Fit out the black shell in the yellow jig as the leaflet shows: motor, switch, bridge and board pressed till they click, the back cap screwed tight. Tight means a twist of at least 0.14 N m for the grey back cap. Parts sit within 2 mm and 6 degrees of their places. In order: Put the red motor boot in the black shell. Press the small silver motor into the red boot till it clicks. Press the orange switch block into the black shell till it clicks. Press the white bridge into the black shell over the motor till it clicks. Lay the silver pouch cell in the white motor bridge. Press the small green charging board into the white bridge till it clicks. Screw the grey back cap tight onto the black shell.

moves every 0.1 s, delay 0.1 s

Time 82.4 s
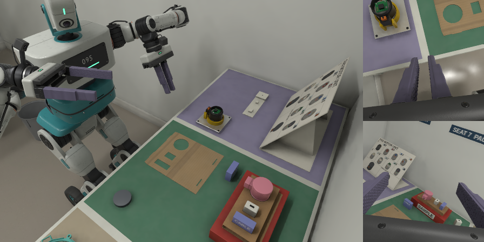C543 R446592381599507489491481402128e345646356 L489650451531590470430501429018e503604536

R500500500 B506500425
R500500500 L500500500 B506500426
B505499429
B504499435
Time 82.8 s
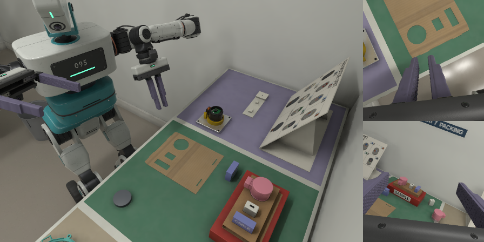C543 R423592368594507467469481407128e319646365 L481650426524590464416501446018e513604506

B504500443
B504500452
L501500501 B503500462
R501500500 B502500474
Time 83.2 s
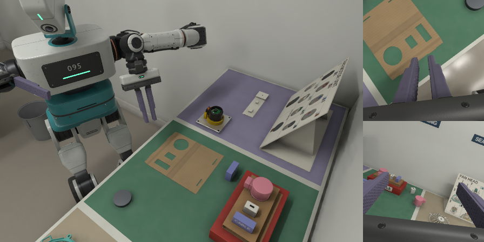C543 R406592362588507453455481413128e303646375 L473650411518590461409501459018e516604485

B501500486
L501500501
R501500500
hold
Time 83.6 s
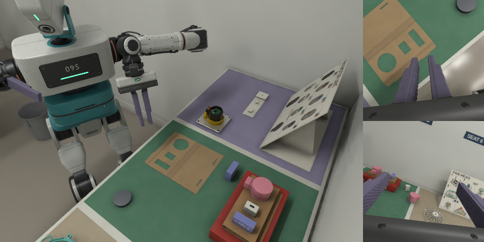C543 R404592361587507451453481414128e301646377 L471650409517590461408501462018e517604482

R500500500
hold
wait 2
L498501493501492501540
L496503485502483503540
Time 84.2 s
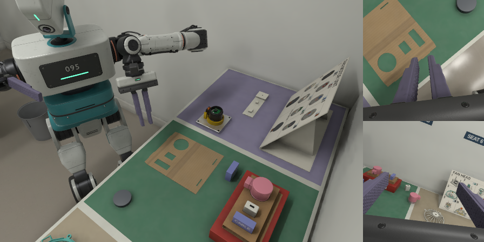C543 R404592361587507451453481414128e301646377 L471650408518591462410500457018e516604479

L494504477503475504540
L493504472504470505540
L491505470504467506540e474490455
L490506470504466506539e471484461
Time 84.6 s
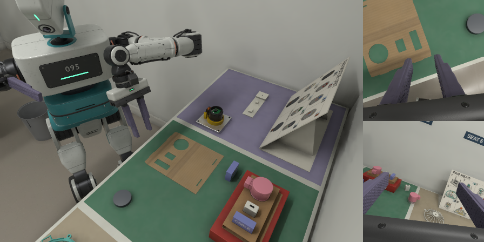C543 R403592361587507451453481414128e301646377 L468652396524594477436498423059e507600461

L490505470503465506500e471486466
L490504470502465507500
L490505470501466507500
L490506470500466507500
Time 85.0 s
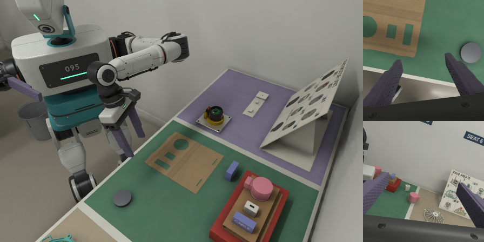C543 R404592361587507451453481414128e301646377 L463654383522597495484498401080e494597446

L490506470499466507500
L490505470495466508500
L491504469480468511500
L492502470467471513500
